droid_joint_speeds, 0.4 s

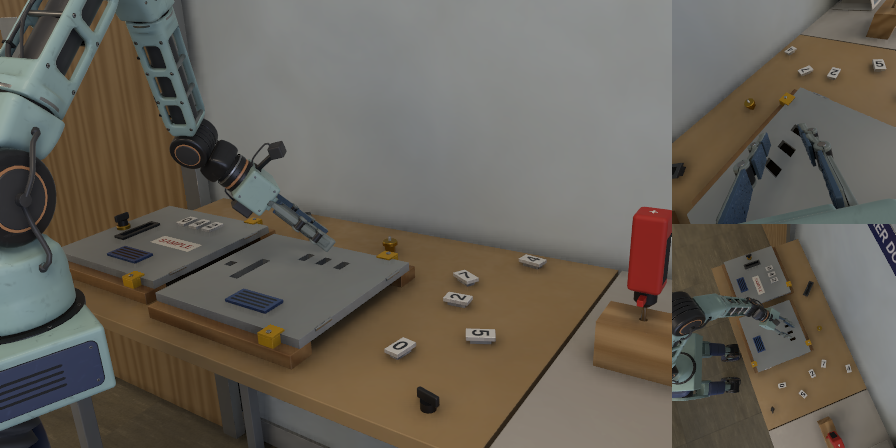R joints -28 39 9 117 -98 41 -36, 560 173 97, 66 -26 -71, -37 -93 0, 51. Torso joints 366. Base. Camera -40 -797 533, 52 78 -34, 82 -57 -7

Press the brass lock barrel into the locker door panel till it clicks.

[0.27, 0.13, -0.05, -0.19, -0.96, -0.45, 0.03, 0.63, 0.000, 0.000, 0.000, 0.000]
